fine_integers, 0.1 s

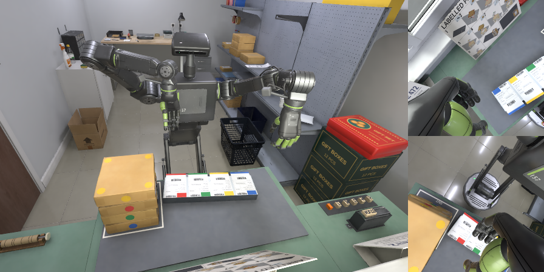R 365 -151 1162, 67 -9 -74, -73 11 -68, 46, tips 15 17 124, 21 77 125, 4 78 125, -12 78 122, -28 80 110. L 543 234 1195, -56 7 -82, -81 12 57, 35, tips 15 -22 124, 21 -72 125, 4 -72 126, -12 -73 122, -27 -75 109. Base. Camera 1081 -188 1612, -79 22 -57, 23 97 6
36481,-15066,116205,-16647,19271,-7392,4583,1454,1658,12430,2096,7731,12501,405,7752,12492,-1246,7801,12177,-2751,8009,10965,54306,23367,119504,17503,-20168,-6242,3525,1538,-2180,12400,2094,-7195,12523,410,-7215,12562,-1241,-7293,12171,-2745,-7494,10938,0,0,0

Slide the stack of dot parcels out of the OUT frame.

36102,-15253,116299,-16616,19260,-7378,4597,1450,1654,12445,2095,7746,12502,403,7720,12494,-1246,7786,12174,-2745,7996,10965,53911,23169,119708,17537,-20193,-6230,3514,1542,-2152,12405,2093,-7211,12526,411,-7148,12479,-1244,-7362,12174,-2742,-7493,10952,-78,-41,7
